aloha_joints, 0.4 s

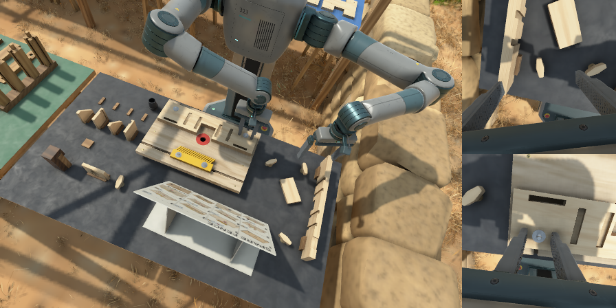R joints 103 -2 -108 105 -82 69 -77, 453 120 886, 0 0 -100, 0 -100 0, 42. L joints 105 73 -103 123 -86 89 72, 470 408 941, 0 0 -100, 38 -93 0, 128. Torso joints 660. Base. Camera 1047 154 1748, -48 -6 -87, -34 93 13
[1.826, 1.272, -1.795, 2.144, -1.499, 1.552, 1.250, 1.00, 1.802, -0.028, -1.890, 1.837, -1.426, 1.205, -1.339, 0.33, 0.660, 0.000, 0.000, 0.000]

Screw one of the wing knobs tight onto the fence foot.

[1.789, 1.269, -1.802, 2.140, -1.528, 1.521, 1.248, 0.51, 1.857, 0.024, -1.850, 1.863, -1.363, 1.240, -1.284, 0.33, 0.660, 0.000, 0.000, 0.000]
